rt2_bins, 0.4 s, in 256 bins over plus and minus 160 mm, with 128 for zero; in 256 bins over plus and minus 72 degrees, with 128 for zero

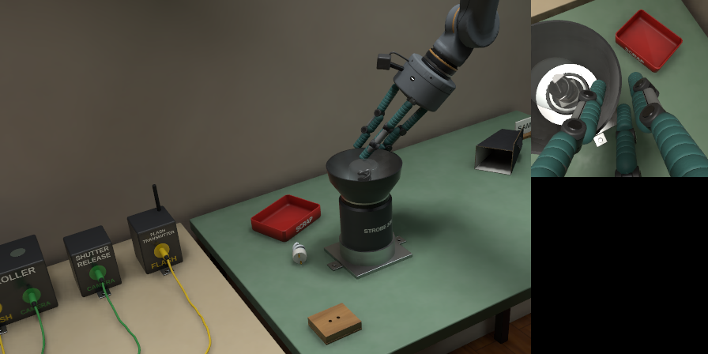R 586 254 994, 31 56 -77, 88 14 46, 30. Camera -377 886 1538, 82 -35 -45, -44 -89 -10

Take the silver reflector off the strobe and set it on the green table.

0 128 129 126 128 128 128 195
